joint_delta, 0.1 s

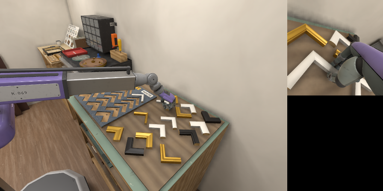R joints 15 82 280 -24 -50 40, 873 -259 28, 1 -2 -100, 72 -70 2, 13, tips 16 33 123, 22 61 123, 4 60 124, -8 31 79, -18 32 71. Torso joints 693. Base. Camera 327 -710 590, 51 65 -57, 79 -61 1

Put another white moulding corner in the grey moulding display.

R500507498502493497487t501517493i500492498m500491497r500500500l500500500
